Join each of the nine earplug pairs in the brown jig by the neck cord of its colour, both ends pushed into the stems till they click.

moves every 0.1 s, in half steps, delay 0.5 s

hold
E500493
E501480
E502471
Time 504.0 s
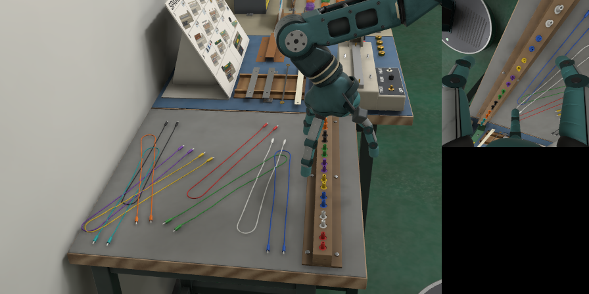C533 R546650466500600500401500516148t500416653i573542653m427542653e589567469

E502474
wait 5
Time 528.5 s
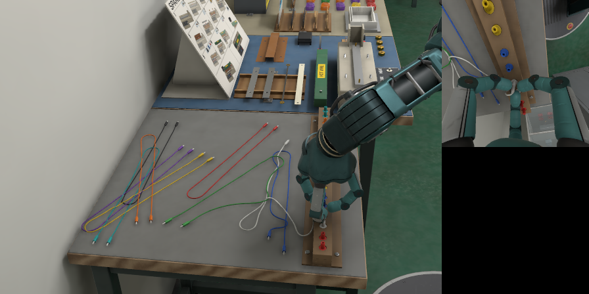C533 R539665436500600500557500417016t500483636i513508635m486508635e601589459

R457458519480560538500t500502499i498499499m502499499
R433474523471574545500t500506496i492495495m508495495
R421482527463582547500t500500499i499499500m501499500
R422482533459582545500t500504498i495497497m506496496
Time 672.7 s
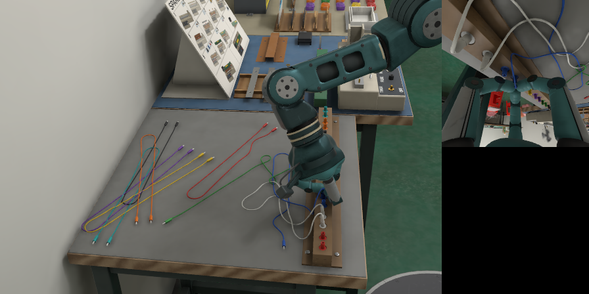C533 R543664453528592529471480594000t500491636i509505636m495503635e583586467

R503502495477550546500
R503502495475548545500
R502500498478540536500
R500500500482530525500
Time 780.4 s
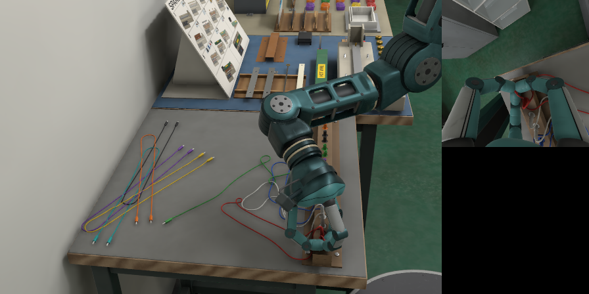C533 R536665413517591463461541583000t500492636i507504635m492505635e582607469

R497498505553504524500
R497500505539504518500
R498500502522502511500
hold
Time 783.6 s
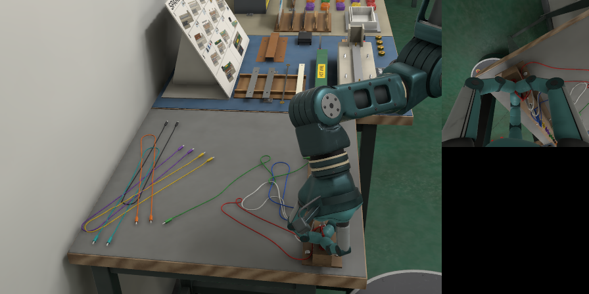C533 R535665417494599511463488592000t500492635i507504635m492505635e586608463

R502500502493500497500t500497500i501501500m499501500
R500496500487500496500t500497500i502501500m498501500
R498492500485500494500t500497500i502501500m497501500
R498492500487500494500
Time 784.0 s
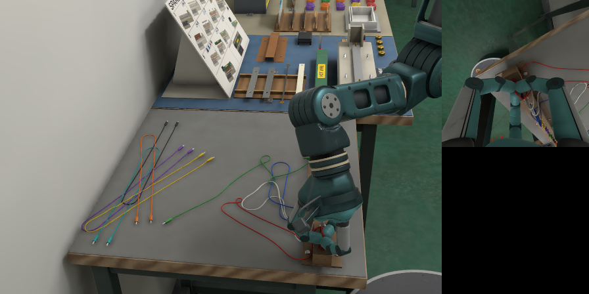C533 R535665417495599511463488592001t500492635i507504635m491505635e586608463

R500496498491500495500t500498500i502501500m499500500
Rt500498501m500500501
Ri502501501m500500501
Rt500502501i498499501m501499501
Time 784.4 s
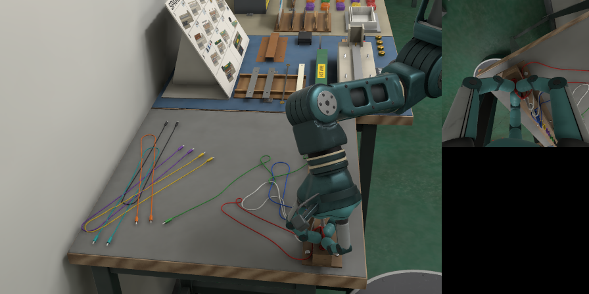C533 R535665416497600506462493592006t500489635i510506636m489506635e586608464

Rt500505501i497498501m504498501
Rt500505500i496498500m504498500
Rt500505500i495497500m505497500
Rt500505500i498499500m502499500
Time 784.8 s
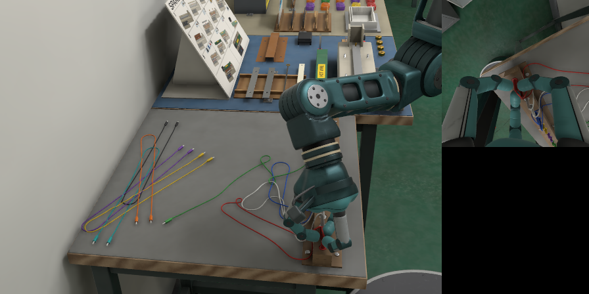C533 R535663416500600499462501593011t500486636i512507636m488507636e586608465

Rt500503498i496498497m504498497
Rt500509493i488493490m512493490
R500500502t500513489i482490484m518489484
Rt500514489i481489483m519489483
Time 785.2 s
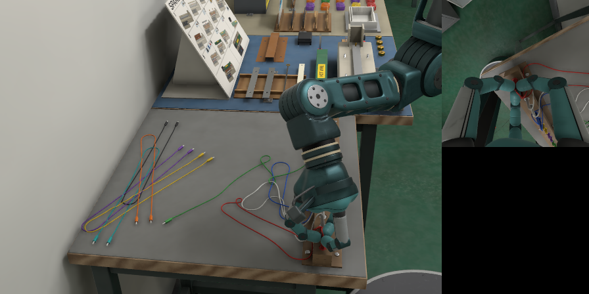C533 R535663416500600499462501593004t500490637i509505637m491505637e586608465

R500504502
R502508502
R502510502
R502512502
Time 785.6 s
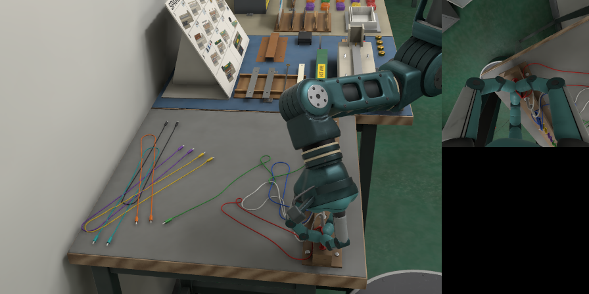C533 R535663416500600499462501593001t500493636i508505636m492505637e586608465

R502512502
R503514504
hold
hold
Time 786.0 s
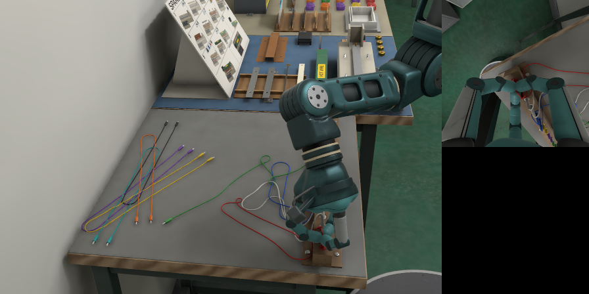C533 R535664416500600499462501593001t500493636i508505636m492505637e586608465

hold
R503510504t500512490i483490485m517490485
R502506502t500503495i492495492m508495492
R500504502t500492499i504502498m496502498
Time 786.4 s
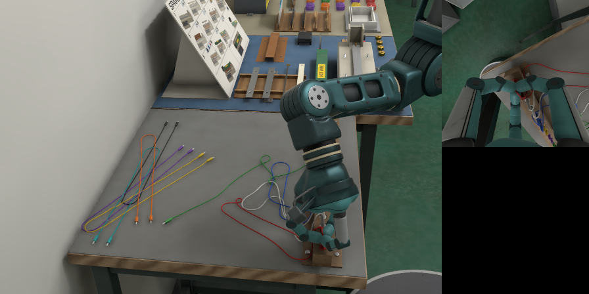C533 R535664416499600499462501593001t500493636i508505636m492505636e586608465

R500502502t500488500i509505500m491505500
R500496500t500487502i510506502m490506502
R500490498t500494501m493504502
R499474496i503501501m498501501
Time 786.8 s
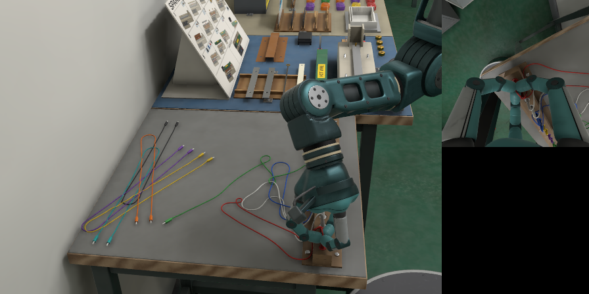C533 R535664416499600499462501593001t500493636i508505636m492505637e586608465

R497454494499498504500
R480444491495482519500
R460446490490462538500t500498501i502501500m498501500
R435458501491444558500t500494501i505503500m495503500
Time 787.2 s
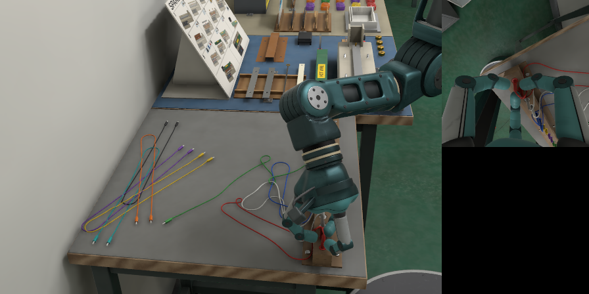C533 R535664416500600499462501593022t500480636i516509636m484509636e586608465

R417472514494434572500t500495500
R416476518500428575500
R424476517509426576500
R438476514516424572500
